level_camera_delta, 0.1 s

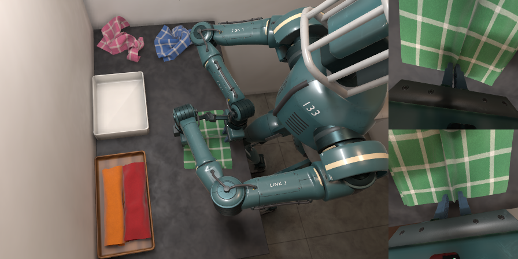R 186 1048 456, -10 100 -1, -18 -1 98, 23. L 36 1048 440, 8 100 2, 17 1 -99, 5. Camera 1063, 5 91 42, 100 -6 0

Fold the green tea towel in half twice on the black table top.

R500503498500500500495 L501504499500500499501
